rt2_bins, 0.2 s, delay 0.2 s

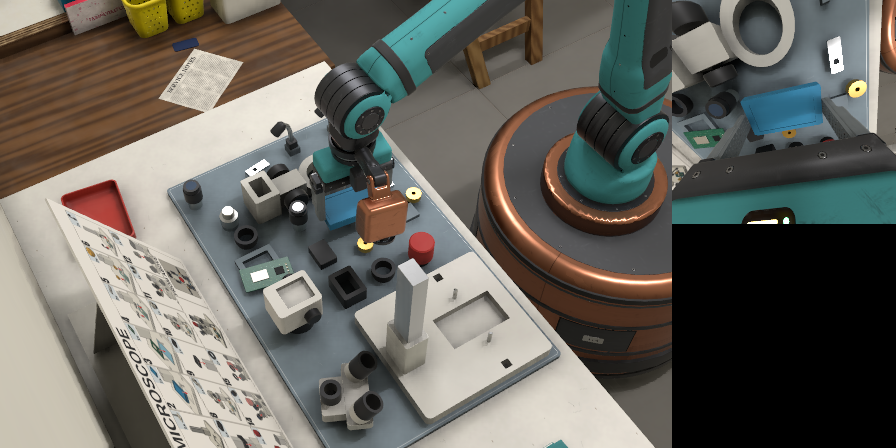R 700 5 64, 0 0 -100, -99 13 0, 99. Camera 1164 743 1183, -30 -51 -80, -85 53 -2

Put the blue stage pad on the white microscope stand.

0 119 156 131 129 127 136 48
